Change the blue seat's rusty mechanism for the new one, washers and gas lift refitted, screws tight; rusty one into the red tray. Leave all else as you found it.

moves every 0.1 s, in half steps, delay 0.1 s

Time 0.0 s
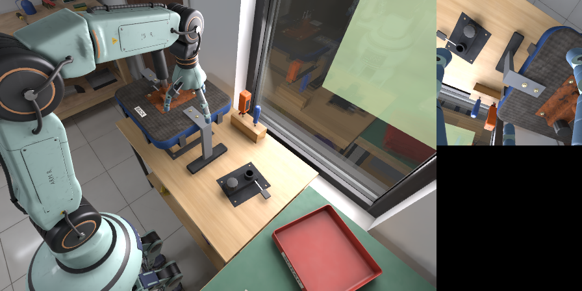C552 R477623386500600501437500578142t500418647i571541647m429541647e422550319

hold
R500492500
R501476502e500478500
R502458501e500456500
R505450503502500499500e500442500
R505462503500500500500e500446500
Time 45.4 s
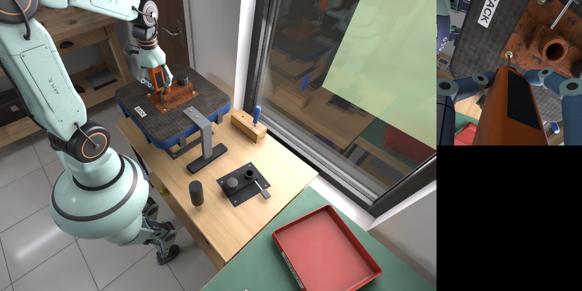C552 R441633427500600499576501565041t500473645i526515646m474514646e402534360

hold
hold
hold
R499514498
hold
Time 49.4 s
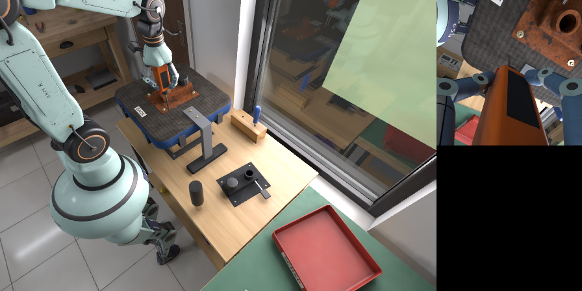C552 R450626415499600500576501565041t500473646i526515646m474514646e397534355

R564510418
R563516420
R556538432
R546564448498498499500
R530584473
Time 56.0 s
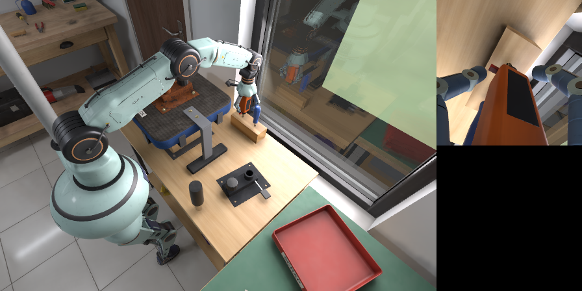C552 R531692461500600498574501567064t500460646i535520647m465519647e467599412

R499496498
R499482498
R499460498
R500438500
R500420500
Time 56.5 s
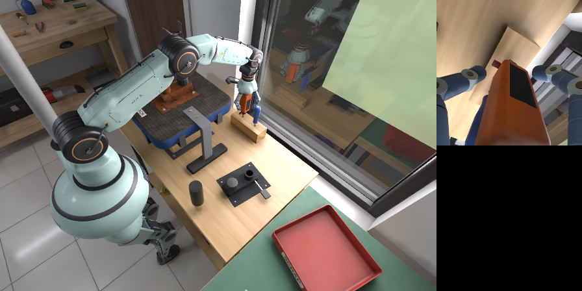C552 R531686460500600498574501567064t500460646i535520647m465520647e466597411

R496412499t500511500i490494500m510494500
R487410497501498502500
R467418495501496502500t500511500i489494500m511494500
R442422492500494500500t500511500i492496500m501500500
R420428489498492501500t500511501i502501500m497502500
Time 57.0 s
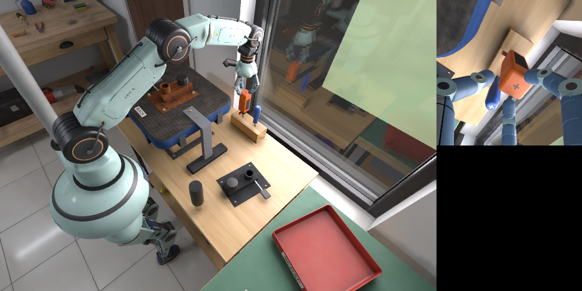C552 R526664459500600499573501568041t500472646i524514647m475514647e461583408

R409434486498492501500t500503500i498499499m502499499
R404444485500490500500t500504497i489493496m514492496
R403454486501490502500t500504500i496497500m504498500
R397462488499490502500t500503501i497498501m508495501
R393472491499490502500t500502502i499500502m501500502
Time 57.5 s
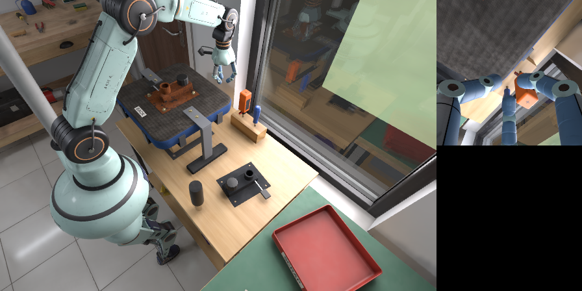C552 R500648456501600499567500574025t500482646i518510646m481511645e443559400

R390480492499490502500t500501500i497498500m503498500
R390484492499492502500t500505498i495497498m505497498
R390484494501490502500t500513494i485491492m516491492
R390484494501490502500t500503499i496498499m504498499
R390484494501490502500t500506498i491495496m508495496
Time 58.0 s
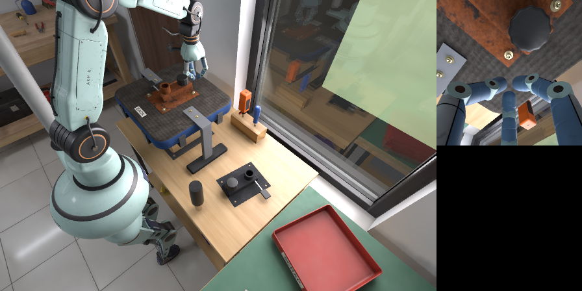C552 R471643454501600500559500580004t500491643i509505643m491505643e425545392

R388484492499490502500t500492503i506504504m494504504
R388488492498492501500
R390494494500492500500
R393508495501490502500
R395526494501490502500
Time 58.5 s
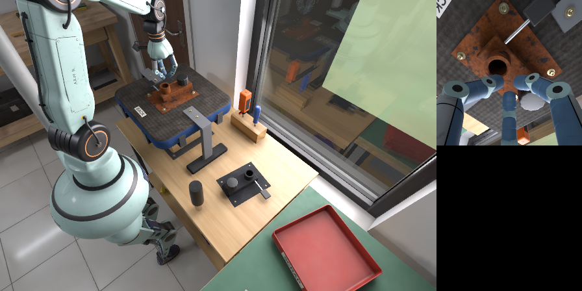C552 R440640452502600500552499585015t500484646i513508646m487508646e411538382

R408542497501490502500
R427554498499492502500m499500500
R454558498499496502500
R479558500
R494544500
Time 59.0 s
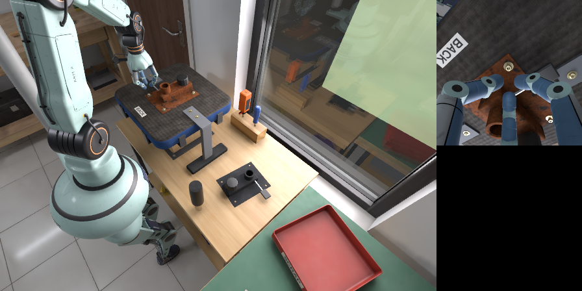C552 R421653451501600499547500589017t500483646i514508646m486508646e407538383

hold
hold
hold
R501512498
R503524497
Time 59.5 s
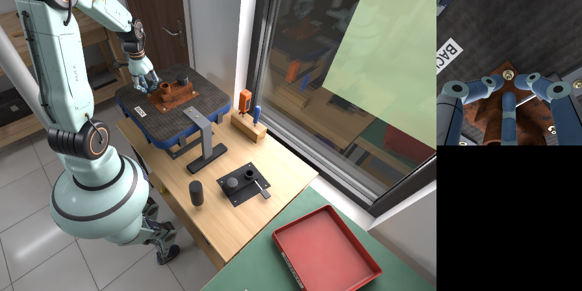C552 R420657451501600499547500588017t500483646i514508646m486508646e408539386

R501524498
R499520498
R500518500
R500514500
R500508500
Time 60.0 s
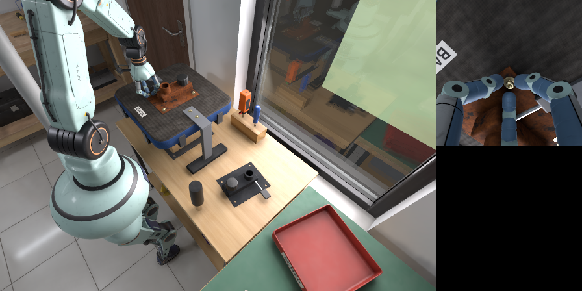C552 R421663451500600499547501588017t500483646i514508646m486508646e409540390

hold
hold
Rt500504500i497498500m504498500
hold
Rt500504500i497498500
Rt500504500i497498500m504498500
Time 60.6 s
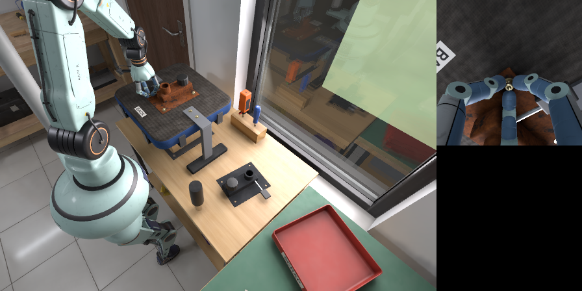C552 R421663451501600499547500588010t500487646i511507646m489507646e409541390

Rt500504500i501500500
Rt500501500i499500500m501500500
Rt500503498i495497497m505497497
Rt500504497i492495496m506496496
Rt500505497i492495496m507496496
Rt500505498i493496497
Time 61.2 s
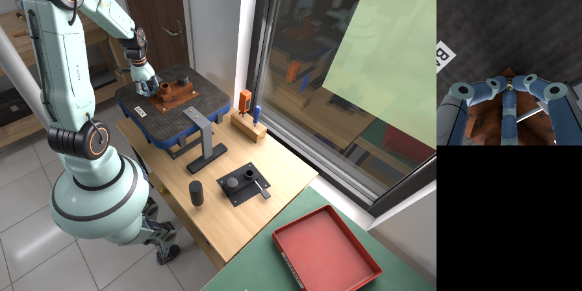C552 R421664451501600499547500588007t500489646i510506646m491506646e409541390

Rm506497497
hold
hold
R500498500
R500492500
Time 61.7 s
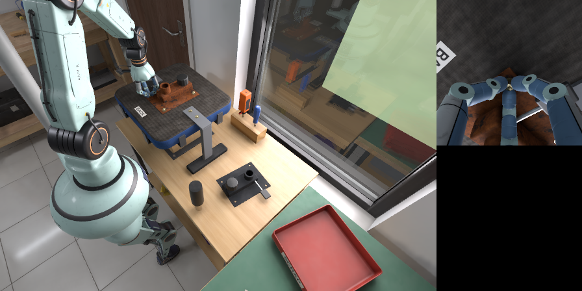C552 R421663451500600499547500588006t500489646i510506646m491505646e409541390

R500490500
R500492500
hold
hold
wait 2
R498500501
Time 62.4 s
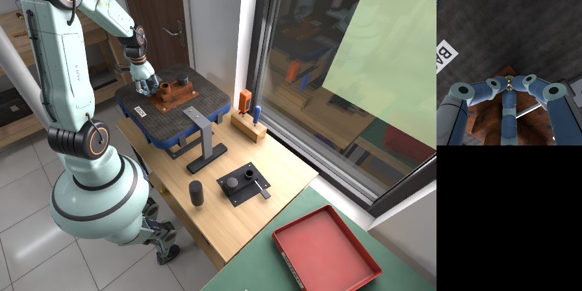C552 R421662451501600499547500588006t500489646i510506646m491505646e408540389

hold
R498500499
R498500499
R496500501
R496500501
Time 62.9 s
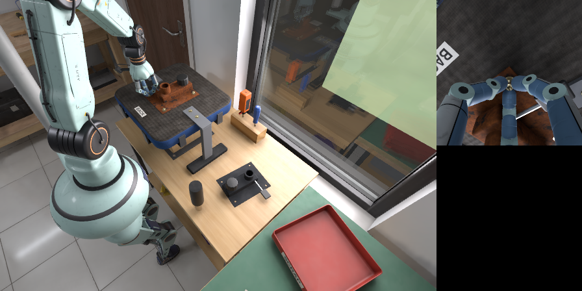C552 R420662451501600499547500589006t500489646i510506646m491505646e408540389

R496500499
R496500499
R494502500
R491502498
R491500498
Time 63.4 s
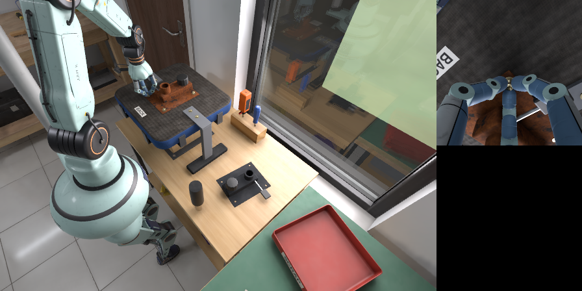C552 R419662451501600499547500588006t500489646i510506646m491505646e408540389

R491500498
R494500500
R496500499
R496500499
hold
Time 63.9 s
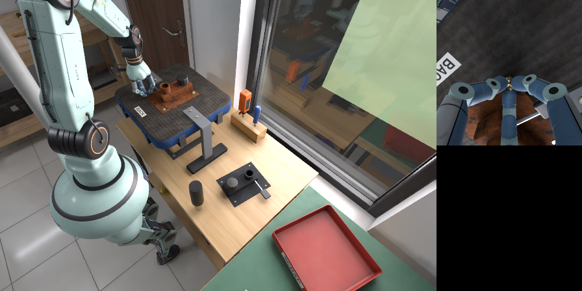C552 R417662450501600499547500589006t500489646i510506646m491505646e407540389

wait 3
Rt500504498i495496497m504498498
Rt500501499i498499499m501499499
R500502500t500499500i501501500m499501500
Rt500498500i501501500m499501500
Rt500499500
hold
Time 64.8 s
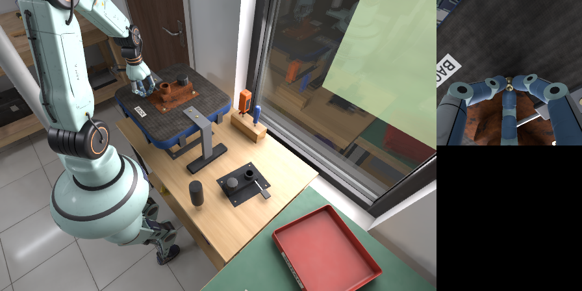C552 R417662450500600499547500588009t500487646i511507646m489506646e407540389

Rt500495500i504502500m496502500
Rm495502500
Ri504502500
hold
R500498500
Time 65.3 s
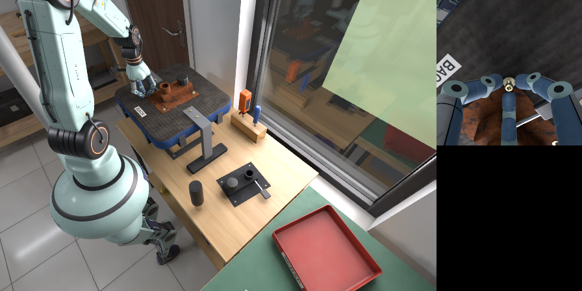C552 R417662450500600499547500588018t500482646i515509646m485508646e407540389

R500490500m499501500
R500482500
R500474500
R501466502
R500452500
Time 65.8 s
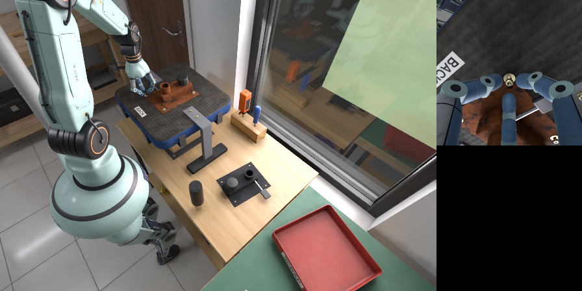C552 R417659450500600499547500588021t500482646i516509646m484509646e407539386

R500440500
R500436500
R501442502
R501466502
R500488500
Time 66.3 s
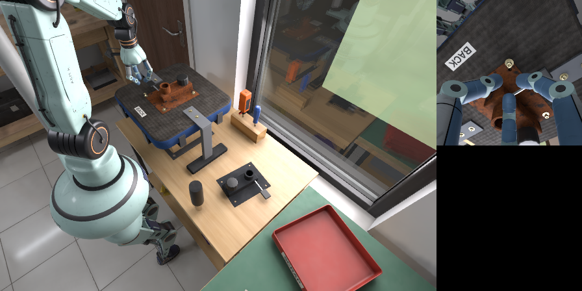C552 R417643450500600500547500588021t500482646i516509646m484509646e405536377

hold
hold
R500502500
hold
R501502502
hold
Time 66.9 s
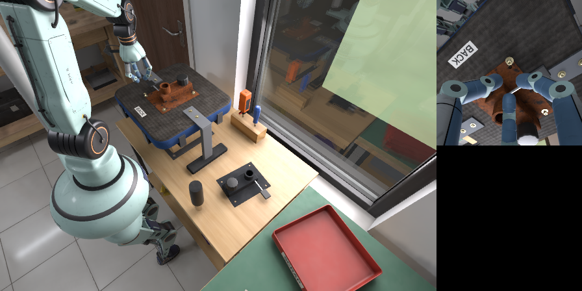C552 R417642450500600499547500589021t500482646i516509646m484509646e405536377

R500502500
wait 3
Rt500496502i503502502m497502502
Rt500481505i516509505m484509505
Rt500463505i535520505m465520505
Rt500448500i546526500m455526500
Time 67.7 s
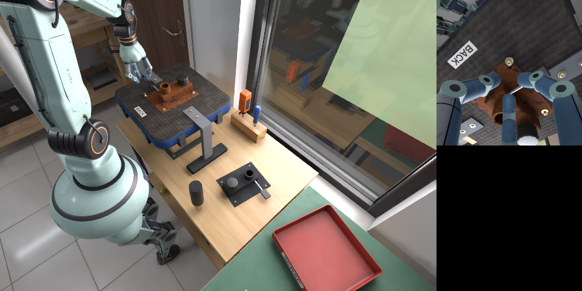C552 R417642450500600499547500589032t500476649i520512649m479512648e405536377

Rt500456495i540523495m460523495
hold
Rt500489496
Rt500496499
hold
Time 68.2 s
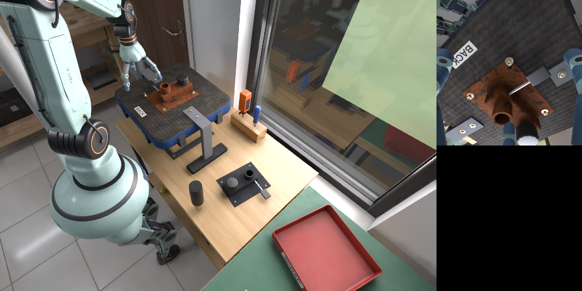C552 R417642450500600499547500589142t500419647i570540647m430540647e405536377

Rt500505501i496498500m504498500
Rt500514500i490494500m511494500
R500502500i490494500
R500504500t500509499i491495499m510494499
R500506500t500506500i491495500m510494500
